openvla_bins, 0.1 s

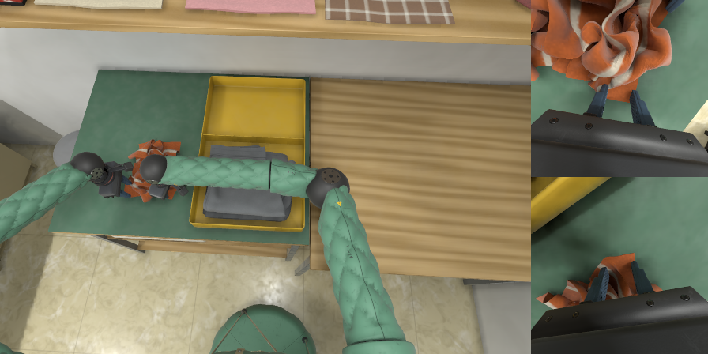R -348 45 1093, -12 33 94, -29 89 -35, 40. L -496 43 1095, 14 35 92, 9 93 -37, 39. Base. Camera 1046, -1 -37 -93

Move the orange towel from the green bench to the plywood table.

128 128 129 128 128 128 78 128 128 128 128 128 128 74 128 128 128
